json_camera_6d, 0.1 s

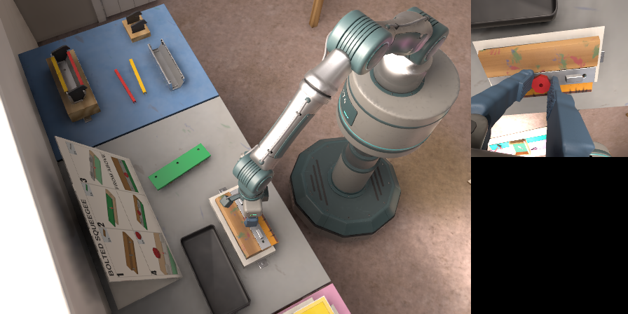R 40 155 1275, -1 47 88, -8 -88 47, 28. Base. Camera 2111, 1 -47 -88
{"arm": {"position": [0.040, 0.155, 1.275], "rotation": [-0.997, 0.065, -0.045, -0.078, -0.881, 0.467], "gripper": 0.028}, "base": [0.000, 0.000, 0.000]}

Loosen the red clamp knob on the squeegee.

{"arm": {"position": [0.035, 0.156, 1.274], "rotation": [-0.893, 0.391, -0.224, -0.450, -0.790, 0.417], "gripper": 0.000}, "base": [0.000, 0.000, 0.000]}
